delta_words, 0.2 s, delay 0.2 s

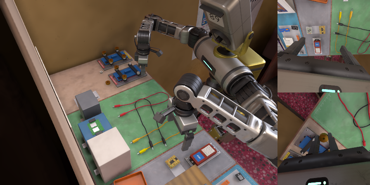R 20 705 856, 0 100 -1, -6 -1 -100, 26. L 127 577 379, 0 100 0, -27 0 96, 110. Base. Camera 794, 0 71 70, 100 1 0

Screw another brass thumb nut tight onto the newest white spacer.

R left 26 down 16 away 47 ccw 30 close 26 L down 1 B500500500
